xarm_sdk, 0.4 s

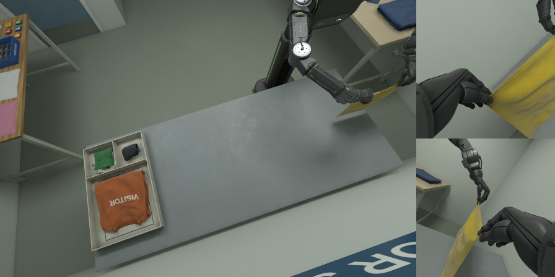R 615 -27 285, -9 44 -89, 17 89 42, 0, tips 10 36 105, 19 42 105, 3 45 108, -11 38 102, -23 40 92. L 596 199 287, 27 -9 -96, -96 9 -28, 0, tips 13 -34 106, 18 -43 106, 3 -39 105, -11 -38 103, -24 -40 92. Base. Camera 979 -877 1187, -36 2 -93, 23 97 -7
right.set_servo_cartesian([615.0, -26.8, 284.7, 154.7, -9.0, 173.7])
right.set_gripper_position(0)
right.move_thumb(10.2, 35.9, 105.3)
right.move_index(19.2, 41.9, 105.5)
right.move_middle(3.0, 45.3, 108.0)
right.move_ring(-10.7, 37.8, 102.3)
right.move_little(-22.8, 39.6, 92.1)
left.set_servo_cartesian([596.2, 198.7, 287.4, -163.9, -3.7, -96.6])
left.set_gripper_position(0)
left.move_thumb(12.7, -34.4, 105.8)
left.move_index(17.6, -42.7, 105.6)
left.move_middle(3.3, -38.6, 105.5)
left.move_ring(-10.5, -38.2, 102.6)
left.move_little(-23.6, -40.2, 92.2)
base.move(0.0, 0.0, 0.0)

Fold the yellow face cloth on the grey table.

right.set_servo_cartesian([615.8, -28.8, 284.4, 154.6, -9.1, 173.8])
right.move_thumb(14.0, 52.7, 100.0)
right.move_index(17.2, 33.5, 102.2)
right.move_middle(3.7, 36.5, 103.9)
right.move_ring(-10.7, 37.7, 102.3)
left.set_servo_cartesian([597.1, 198.0, 287.1, -164.0, -3.6, -96.6])
left.set_gripper_position(4)
left.move_thumb(13.6, -50.8, 100.1)
left.move_index(16.6, -33.3, 101.5)
left.move_middle(4.1, -34.5, 103.2)
left.move_little(-23.5, -40.1, 92.2)
base.move(-16.7, 29.7, 0.1)
